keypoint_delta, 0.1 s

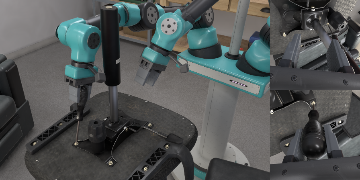R -179 484 738, -15 96 -24, -60 -28 -75, 33. L 33 450 782, -42 87 -26, -54 -47 -70, 49. Camera 1450, 0 53 85, 100 0 0

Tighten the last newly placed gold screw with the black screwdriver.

R500502499482492476518510528 L500500500
